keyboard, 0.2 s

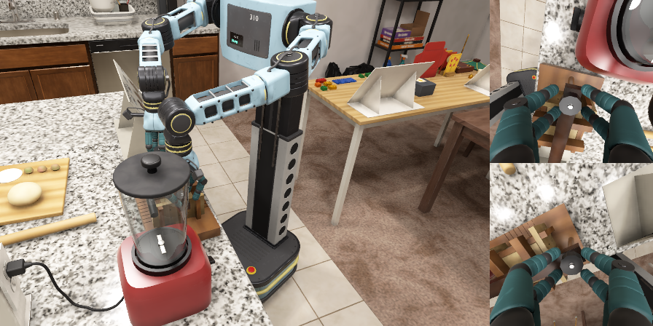R -228 568 895, 1 100 1, -2 -1 100, 28, tips 19 -23 131, 19 22 131, -19 22 131, -19 -22 131. L -129 567 681, 1 100 1, -79 1 -61, 31, tips 19 21 130, 19 -26 131, -19 -23 130, -19 23 130. Base. Camera 729, 3 56 83, 100 -5 0

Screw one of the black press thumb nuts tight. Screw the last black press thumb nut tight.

R> s1 q15 x1 L> q15 x4 thumb -1 -1 1 index 0 1 0 middle 0 1 1 ring 0 -3 1
